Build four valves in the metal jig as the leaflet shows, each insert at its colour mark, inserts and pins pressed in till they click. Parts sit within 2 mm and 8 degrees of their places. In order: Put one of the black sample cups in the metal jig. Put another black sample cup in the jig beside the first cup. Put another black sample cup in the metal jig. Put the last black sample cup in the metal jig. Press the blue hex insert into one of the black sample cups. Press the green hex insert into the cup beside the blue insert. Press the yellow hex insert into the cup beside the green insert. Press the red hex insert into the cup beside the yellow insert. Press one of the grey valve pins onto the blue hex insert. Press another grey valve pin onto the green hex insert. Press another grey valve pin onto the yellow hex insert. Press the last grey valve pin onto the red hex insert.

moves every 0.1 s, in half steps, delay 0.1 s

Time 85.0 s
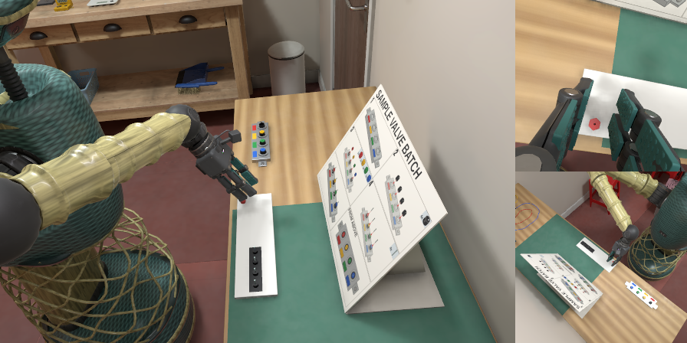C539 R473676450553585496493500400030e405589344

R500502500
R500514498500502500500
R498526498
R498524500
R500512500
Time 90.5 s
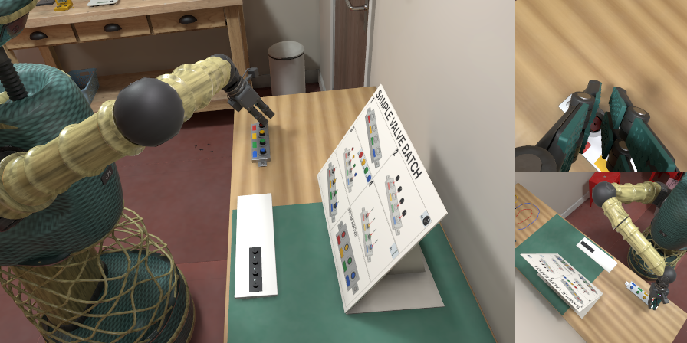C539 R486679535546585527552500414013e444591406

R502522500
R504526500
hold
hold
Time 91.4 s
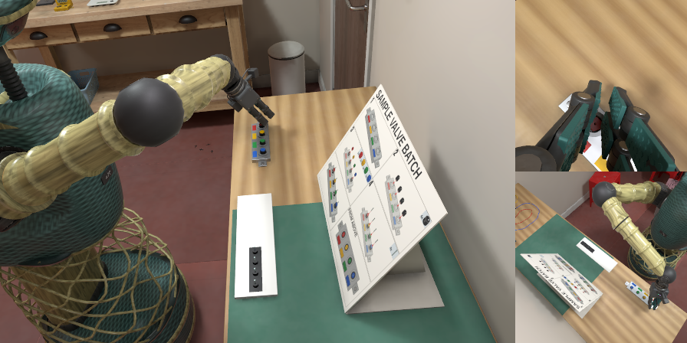C539 R485679535545585527552500414013e444591406

hold
hold
R500494500
R500474500
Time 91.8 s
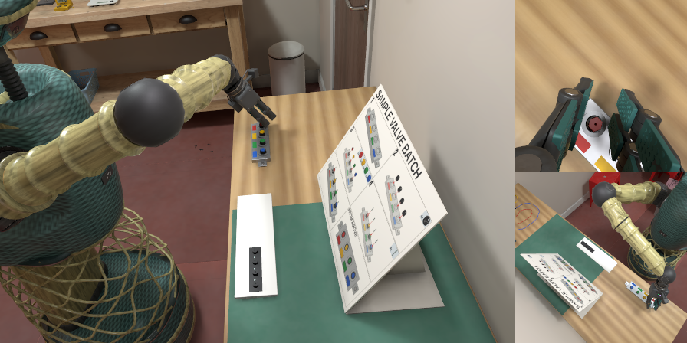C539 R486679535545585527552500414030e444591406

R499454494500500500494
R498452466500504500500
R497464431500510500500
R498482405500512500500e468492419
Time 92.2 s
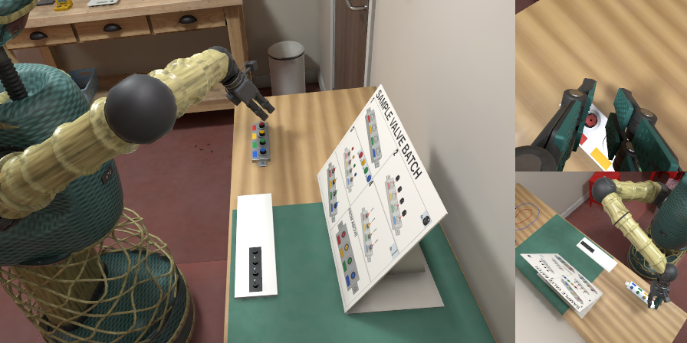C539 R485671532546585527551500414024e441587402

R497494395500514500500e467500411
R498500389500516502500
R496500389500516502500
R496502389498516500500
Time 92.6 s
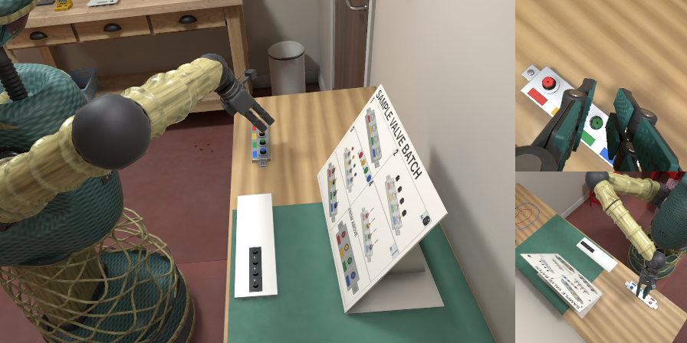C539 R485669510548585523542501409024e434586384

R496502389498516500500
R496502389498516502500
R496500389498516502500e446516415
R498500389500514500500e444520416
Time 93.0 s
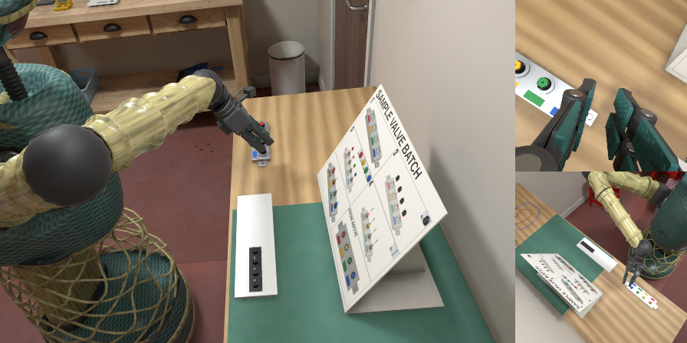C539 R484669486550585517531500405024e423587365

R498502389500514500500e439518420
R496500389498516500500e437518426
R494502390498516502500
R498500389498516502500
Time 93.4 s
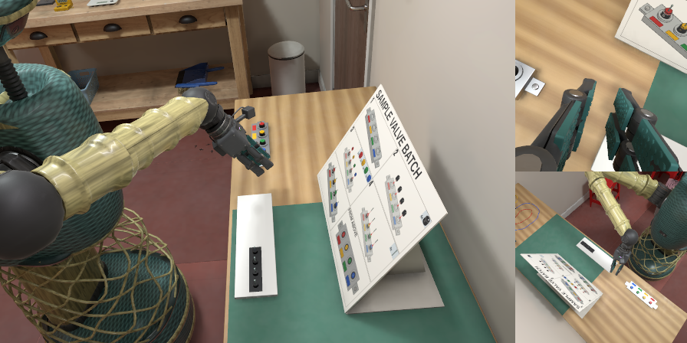C539 R483669461552585511520500402024e409591347

R496502387498516500500
R496502391500516500500
R496500389500516500500e429536439
R496500389498516500500e431538443
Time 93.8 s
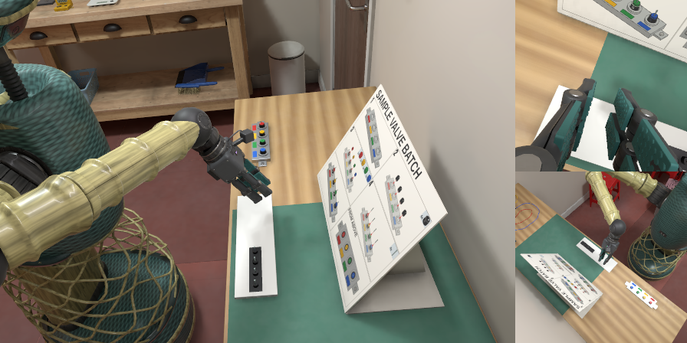C539 R482670437553585505509501400024e394597331

R495502393498516502500e432538447
R498506407498514502500
R499514427498512500500
R500524456
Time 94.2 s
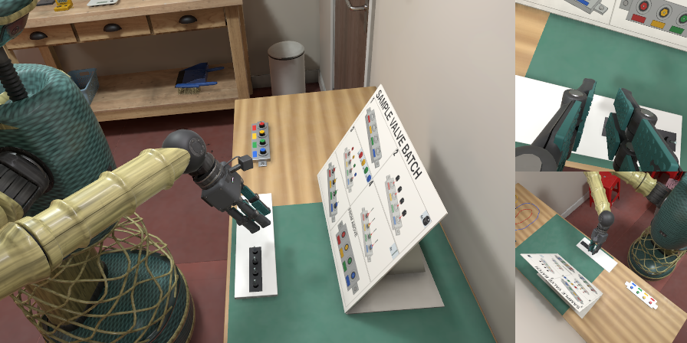C539 R482670414553585499498501400024e379606320

R498528482
R500520496
hold
hold
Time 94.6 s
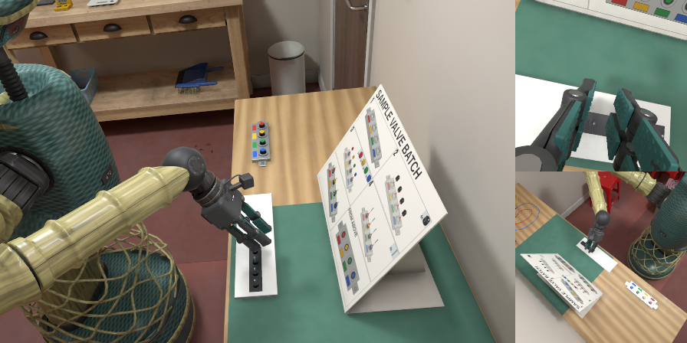C539 R482675408553585497495500400024e376609317

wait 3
R500498502
hold
hold
R500500502
hold
R500506502
R500518500
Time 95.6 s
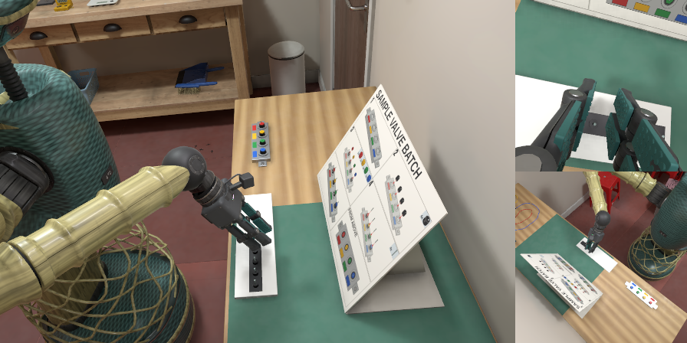C539 R482675408553585497495500400024e376609317

R500522500
R498516500
hold
R500502502
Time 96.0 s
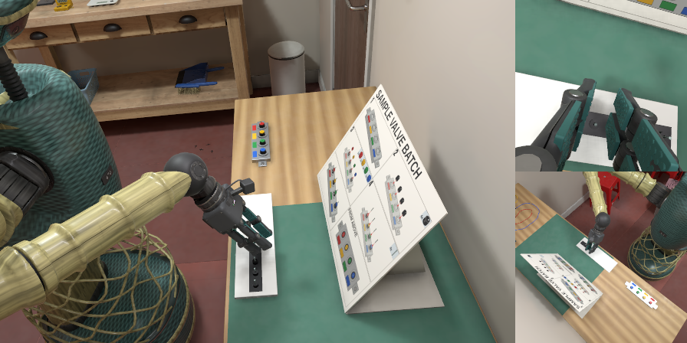C539 R481679408553585497495500400024e377610317

R500500502500502500476
R500500500
R500500500500500500500
hold
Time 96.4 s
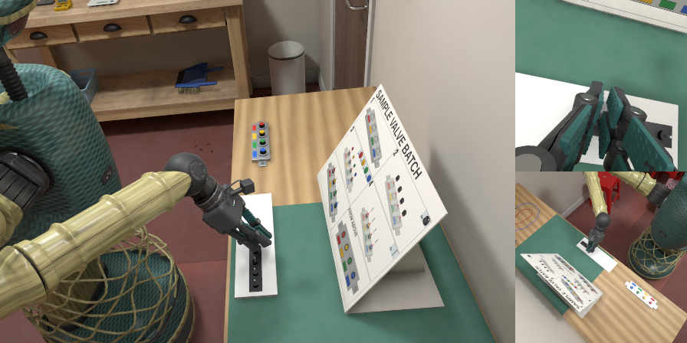C539 R481679408553585497494500400002e377610317

hold
hold
R500492502
R500486502
R500480500
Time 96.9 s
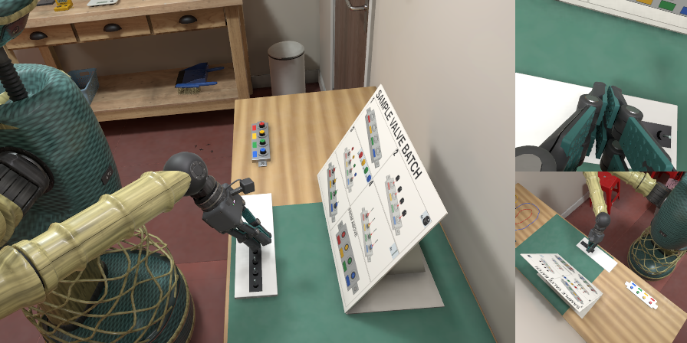C539 R481678408553585497495500400002e377610317

R500476504
R500460518
R503448537
R506462567500496500500e542464533
